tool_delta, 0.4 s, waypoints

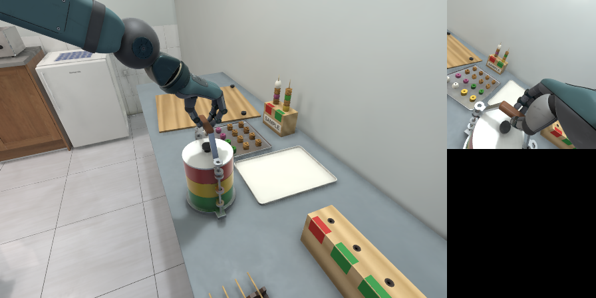R -50 274 498, -2 98 18, 93 -5 37, 13, tips 16 32 124, 23 60 125, 6 60 125. Base. Camera 1382, -1 58 81, 100 2 0

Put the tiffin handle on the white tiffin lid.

R497500506500500500488t502514496i499493498m500494498 B500500500
